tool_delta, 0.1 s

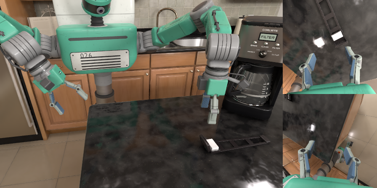R -228 324 536, 47 88 8, -86 48 -19, 81. L 219 345 515, 0 100 0, -7 0 -100, 82. Base. Camera 460, 0 47 88, 100 0 0

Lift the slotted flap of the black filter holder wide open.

done
